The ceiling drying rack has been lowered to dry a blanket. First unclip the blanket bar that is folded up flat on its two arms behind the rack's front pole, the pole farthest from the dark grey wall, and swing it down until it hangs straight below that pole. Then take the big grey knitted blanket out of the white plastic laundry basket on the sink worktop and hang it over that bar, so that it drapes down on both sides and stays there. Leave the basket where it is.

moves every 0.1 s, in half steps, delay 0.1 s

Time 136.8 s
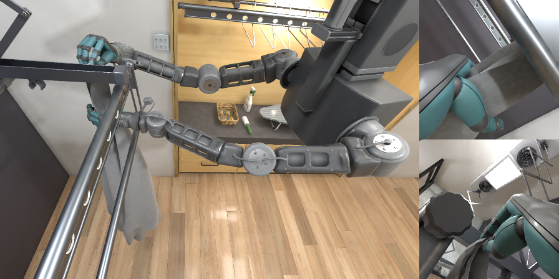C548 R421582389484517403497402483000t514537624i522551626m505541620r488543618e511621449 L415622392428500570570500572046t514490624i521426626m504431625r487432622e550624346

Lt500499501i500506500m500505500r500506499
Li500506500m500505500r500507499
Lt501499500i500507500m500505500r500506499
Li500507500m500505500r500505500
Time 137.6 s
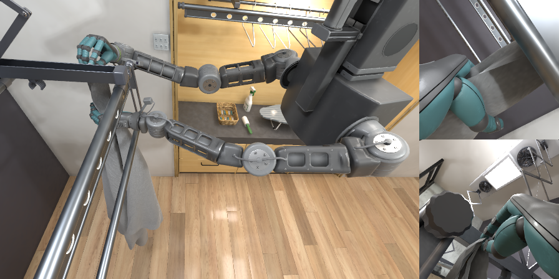C548 R421582389484517403497402483000t514537624i522551626m505541620r488543618e511622449 L415622392428500570570500572033t514490624i521439626m504444626r487443622e550624346

Lm500506499r501501499
Lt501494500r501502499
Lt502477497i500510497m500504497r500503499
Lt503460490i499519492m500509494r501505498
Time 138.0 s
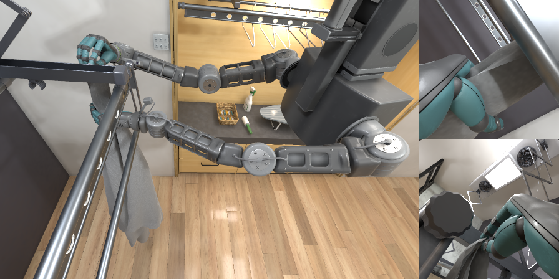C548 R421582389484517403497402483000t514537624i522551626m505541620r488543618e511621449 L415622392428500570570500572030t515489624i521438625m504450625r488445622e550624346

Lt505451482i499525489m501513493r501507497
Li499520491m502513494
R498494501 Li500516493
R499500503 Lt506464483i500517492m502514493
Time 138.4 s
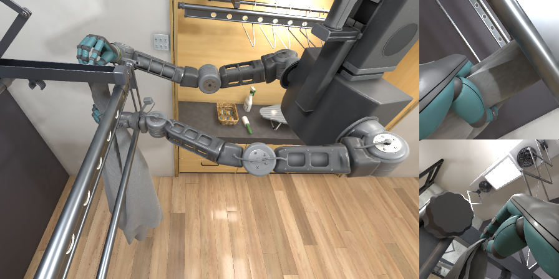C548 R421582389484517403497402483000t514537624i522551626m505541620r488543618e511622449 L415622392428500570570500572003t514470622i519451621m504453624r488450620e550624346

R498510507 Lt506462482i500519491
R499516509 Li499520491
R496518508 Lt506461481
Lt506459481i498520490
